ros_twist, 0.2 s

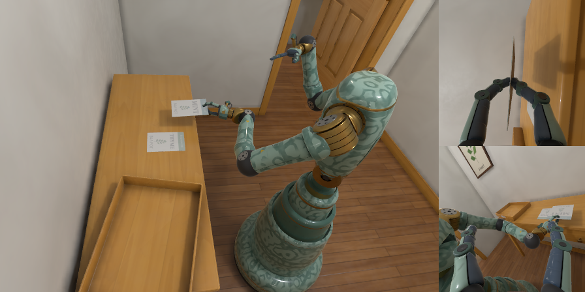R 344 -107 286, 11 99 -7, 92 -13 -36, 83, tips 0 -50 96, 0 49 97. L 525 104 82, 93 36 0, -1 0 -100, 0, tips 0 3 96, 0 -4 96. Camera 34 823 779, 33 -61 -72, -80 -58 12

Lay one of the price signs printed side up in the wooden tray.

right_twist: {linear: {x: 0.000, y: 0.000, z: 0.000}, angular: {x: 0.00, y: 0.00, z: 0.00}}
right_gripper: {position: 0.083}
right_thumb: {thumb_x: 0.000, thumb_y: 0.000, thumb_z: 0.000}
right_index: {index_x: 0.000, index_y: 0.000, index_z: 0.000}
left_twist: {linear: {x: -0.008, y: 0.032, z: 0.006}, angular: {x: -0.01, y: -0.02, z: 0.09}}
left_gripper: {position: 0.000}
left_thumb: {thumb_x: 0.000, thumb_y: 0.000, thumb_z: 0.000}
left_index: {index_x: 0.000, index_y: 0.000, index_z: 0.000}
